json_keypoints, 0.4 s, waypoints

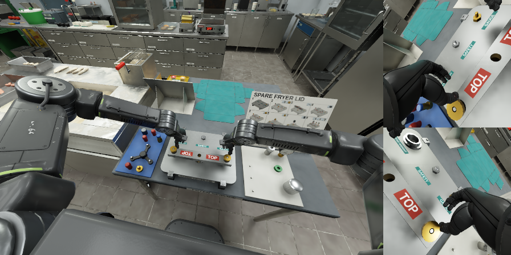R 468 -96 910, -27 -7 -96, 93 24 -27, 34, tips 9 18 103, 20 66 105, 5 65 105, -9 33 56, -18 33 50. L 464 136 911, -26 7 -96, -93 25 27, 33, tips 17 -19 104, 20 -65 105, 5 -65 105, -8 -34 55, -18 -33 50. Base. Camera 134 14 1438, 64 12 -76, 18 -98 0
{"right": {"points": [500.5, -87.9, 1025.3, 443.1, -102.3, 917.4, 493.8, -89.1, 902.5], "thumb": [8.7, 18.3, 103.3], "index": [20.2, 65.6, 105.4], "middle": [5.2, 65.2, 105.1], "ring": [-8.5, 33.4, 55.7], "little": [-18.3, 32.9, 49.6]}, "left": {"points": [495.8, 127.0, 1026.1, 439.5, 142.3, 917.9, 488.9, 128.9, 903.4], "thumb": [16.8, -19.4, 104.0], "index": [19.8, -65.4, 104.9], "middle": [5.4, -65.1, 105.3], "ring": [-8.2, -33.7, 55.3], "little": [-17.6, -33.1, 50.1]}, "base": [0.0, 0.0, 0.000]}

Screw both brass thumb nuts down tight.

{"right": {"points": [498.6, -87.9, 1026.2, 435.5, -104.0, 920.0, 497.8, -87.7, 901.6], "thumb": [12.5, 5.3, 104.4], "index": [20.3, 66.2, 105.4], "middle": [5.2, 65.0, 105.1], "ring": [-8.6, 33.4, 55.0], "little": [-17.9, 32.9, 48.9]}, "left": {"points": [494.0, 127.2, 1026.5, 431.1, 144.2, 920.3, 493.8, 127.2, 901.8], "thumb": [11.4, -4.6, 104.3], "middle": [5.9, -65.2, 105.7], "ring": [-8.4, -34.0, 54.7], "little": [-17.4, -33.1, 50.3]}, "base": [0.1, 0.1, 0.000]}
